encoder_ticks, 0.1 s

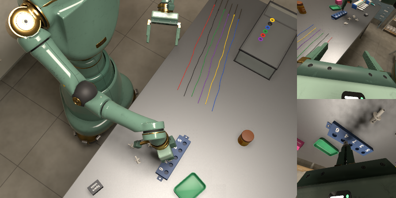R joints 59 2 -16 51 46 -97 -16, 679 -169 70, 36 12 -93, -79 56 -24, 4. L joints -19 61 -7 141 71 -37 173, 341 173 126, 51 -71 -48, -81 -58 -1, 110. Torso joints 371. Camera 828 -529 1376, -26 33 -91, 75 66 3
2717,2069,1868,2629,2573,945,1866,4,1835,2739,1970,3654,2859,1629,4013,110,371

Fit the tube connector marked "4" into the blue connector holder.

2734,2069,1897,2577,2574,991,1910,0,1835,2739,1970,3654,2859,1630,4012,110,371
